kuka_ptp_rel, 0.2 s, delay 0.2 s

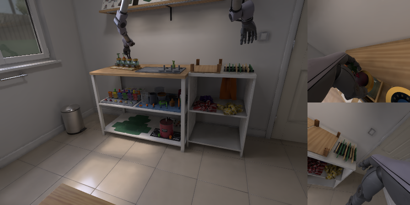R joints -42 68 107 27 -23 42, 354 -517 1131, 0 0 -100, 100 0 0, 96, tips 15 -12 123, 26 105 124, 5 106 125, -16 106 122, -40 102 103. L joints -5 40 51 13 -27 61, 317 715 989, 5 -3 -100, -50 -87 0, 49, tips 15 -15 125, 23 -79 126, 5 -79 125, -11 -40 64, -27 -38 57. Torso joints 784. Base. Camera -955 -887 1206, 66 65 -37, 68 -73 -6

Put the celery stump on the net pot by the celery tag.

R: PTP_REL {A1 0.04, A2 -0.03, A3 0.00, A4 0.05, A5 -0.03, A6 -0.07}
L: PTP_REL {A1 -5.20, A2 3.58, A3 8.22, A4 1.27, A5 -3.99, A6 4.19}
L: GRIP(50.0)
